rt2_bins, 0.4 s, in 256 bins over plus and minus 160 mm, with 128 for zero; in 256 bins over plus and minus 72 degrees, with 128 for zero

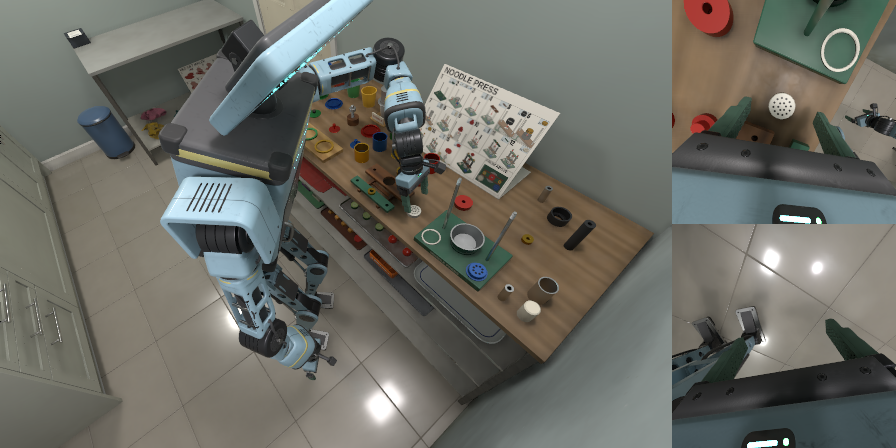R 118 -300 393, 0 0 -100, -2 -100 0, 110. L 447 107 929, 21 -14 -97, -55 -83 0, 87. Base. Camera 343 -585 1716, -14 58 -80, 99 14 -8

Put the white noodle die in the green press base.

0 128 128 128 128 128 128 0 128 128 128 128 128 128 67 128 128 128
